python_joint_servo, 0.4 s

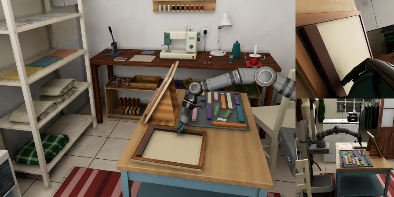R joints 20 61 25 55 14 51 -114, 646 3 29, 41 -15 -90, 5 99 -14, 14, tips 13 21 104, 13 58 105, 6 37 53. Torso joints 468. Base. Camera 536 1145 702, 21 -89 -40, -98 -21 -3
arm.servo_j([0.349, 1.057, 0.428, 0.964, 0.249, 0.889, -1.997])
arm.gripper.move(0.014)
arm.move_thumb(0.013, 0.021, 0.104)
arm.move_index(0.013, 0.058, 0.105)
arm.move_middle(0.006, 0.037, 0.053)
torso.move(0.468)
base.move(0.000, 0.000, 0.000)

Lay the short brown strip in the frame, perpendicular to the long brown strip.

arm.servo_j([0.366, 1.055, 0.430, 0.963, 0.249, 0.901, -2.009])
arm.gripper.move(0.016)
arm.move_thumb(0.013, 0.020, 0.104)
arm.move_index(0.013, 0.059, 0.105)
arm.move_middle(0.006, 0.036, 0.058)
